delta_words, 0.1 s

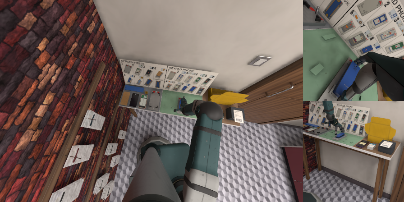R 298 950 330, 13 99 3, 16 -5 99, 96, tips 15 -15 122, 21 109 123, 4 109 124. Base. Head 85 69. Camera 988, 0 93 36, 100 0 0

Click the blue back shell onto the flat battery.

R right 1 down 2 tipaway 0 close 2t500503501i500498501m500499500 B500500500 E499500
